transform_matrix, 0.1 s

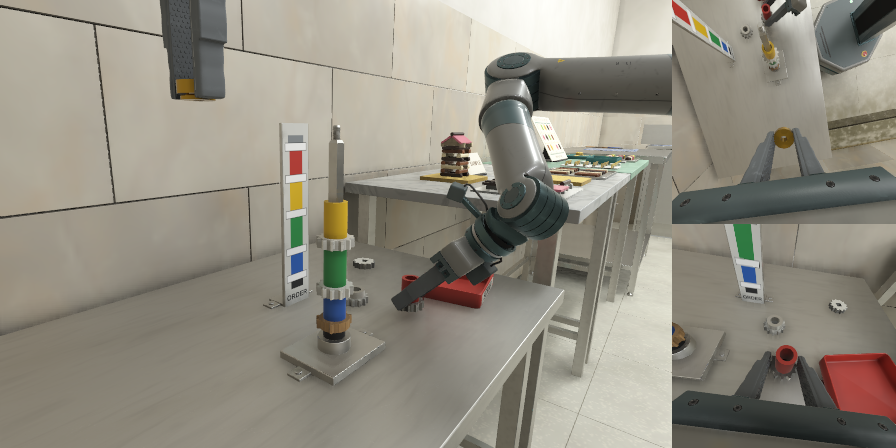R 604 -55 31, 69 -14 -71, -19 -98 0, 48. L 681 324 353, 0 0 -100, -97 23 0, 33. Base. Camera 385 588 318, 49 -84 -23, -86 -50 1
right matrix: 0.696 -0.190 0.693 0.604 -0.133 -0.982 -0.136 -0.055 0.706 0.002 -0.708 0.031; gripper: 0.048
left matrix: -0.226 -0.974 0.000 0.681 -0.974 0.226 0.004 0.324 -0.003 0.001 -1.000 0.353; gripper: 0.033
base: 0.000 0.000 0.000

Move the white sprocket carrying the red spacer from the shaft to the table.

right matrix: 0.696 -0.188 0.693 0.604 -0.133 -0.982 -0.133 -0.055 0.706 0.000 -0.709 0.020; gripper: 0.038
left matrix: -0.226 -0.974 0.000 0.681 -0.974 0.226 0.003 0.324 -0.003 0.001 -1.000 0.354; gripper: 0.001
